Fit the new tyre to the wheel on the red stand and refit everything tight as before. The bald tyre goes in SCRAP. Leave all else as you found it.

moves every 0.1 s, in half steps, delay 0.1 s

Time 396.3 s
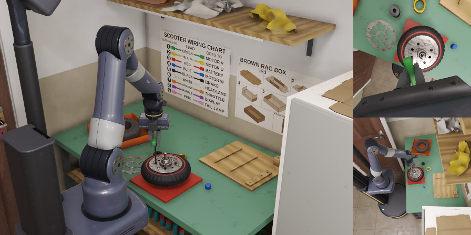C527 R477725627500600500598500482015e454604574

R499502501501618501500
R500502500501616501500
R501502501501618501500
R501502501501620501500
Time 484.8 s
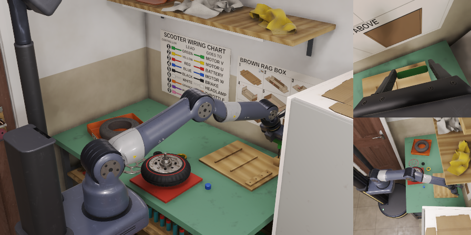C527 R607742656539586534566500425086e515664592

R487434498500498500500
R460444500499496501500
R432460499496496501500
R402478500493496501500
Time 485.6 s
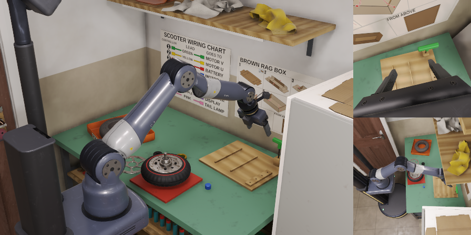C527 R579727656536588532570497429086e499635591

R373512501486486505500
R374516500484482507500
R373516499483480508500
R374516500482480510500
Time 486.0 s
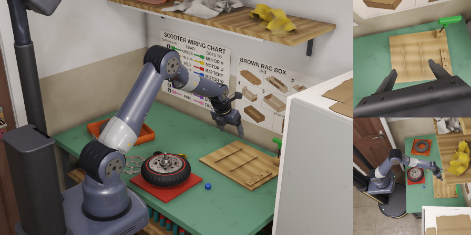C527 R551729657529592526578492438086e486625592

R374518500482478510500
R371520500482476510500
R371520500483476511500
R371520500484476513500
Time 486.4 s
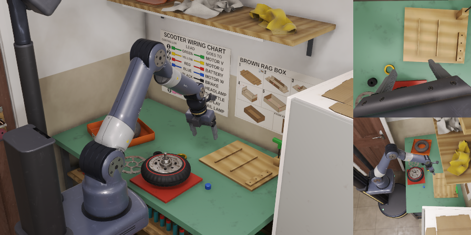C527 R524733657520596517588490453086e476620594

R374520500486478511500
R371522500486480511500
R374522500489480511500
R377524500491482511500
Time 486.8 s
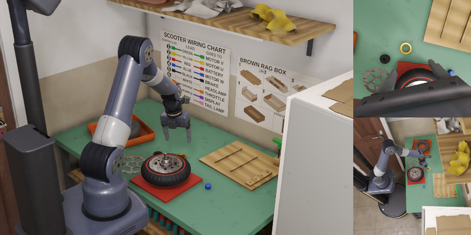C527 R496738657511599508595493469086e465619598

R378526501493486510500
R378530501493488507500
R381536502494490506500
R392546502496492507500
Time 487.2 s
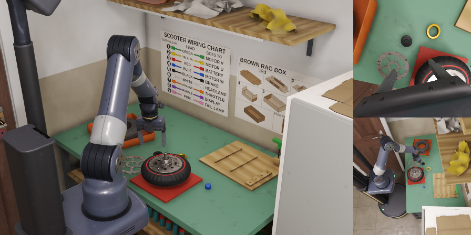C527 R469744658504600503598497481086e455620602

R412550502497494506500
R445550501499496504500
R477542500
R496524499
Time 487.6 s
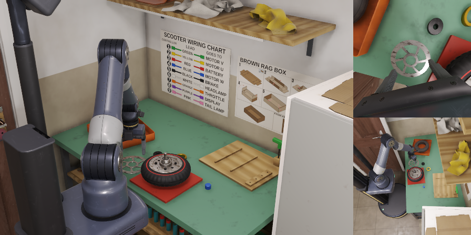C527 R450755658501600500599499486086e446625610

hold
hold
hold
hold
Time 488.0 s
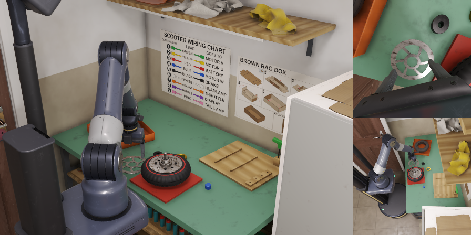C527 R450758658500600500599500486086e446627612

hold
R503500497
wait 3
R500514497500498500476
R500530497500496500500
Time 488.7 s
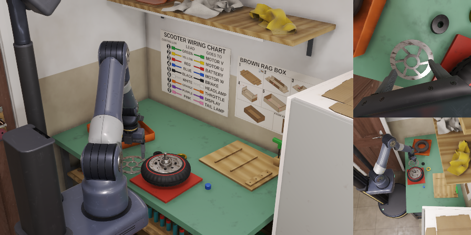C527 R450758658500600500599500486086e447627612

R501536499500494500500
R500532500
R501522499500498500500
R501514499
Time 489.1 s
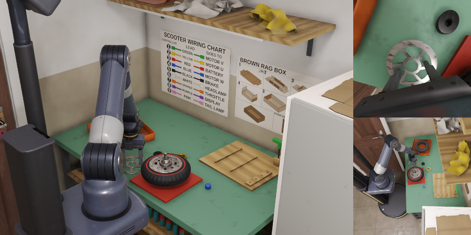C527 R450766658500600500599500489062e447632616

R501508499
R499508499
hold
R500502497
